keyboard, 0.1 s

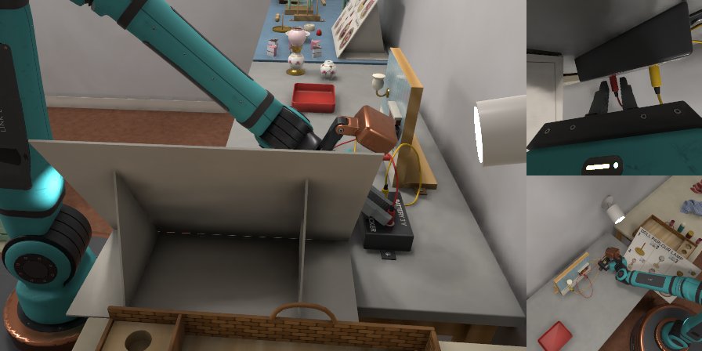R 210 460 598, 77 42 -48, 53 0 85, 21. Camera 515, 0 54 84, 100 0 0

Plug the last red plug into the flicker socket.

> z13
